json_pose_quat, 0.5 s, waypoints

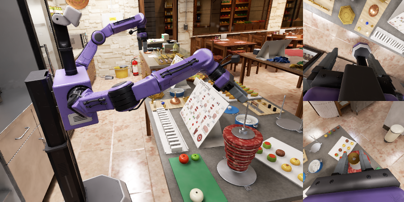R 653 -586 385, 54 -53 -65, -70 -71 0, 35. L 577 318 457, 0 0 -100, 0 -100 0, 94. Base. Camera 85 -1065 693, 33 85 -42, 92 -39 -6
{"right": {"position": [0.653, -0.586, 0.385], "rotation": [0.158, 0.840, -0.346, 0.388], "gripper": 0.035}, "left": {"position": [0.577, 0.318, 0.457], "rotation": [0.000, -1.000, 0.000, 0.000], "gripper": 0.094}, "base": [0.000, 0.000, 0.000]}

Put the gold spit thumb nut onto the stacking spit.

{"right": {"position": [0.669, -0.601, 0.372], "rotation": [0.160, 0.839, -0.343, 0.391], "gripper": 0.000}}
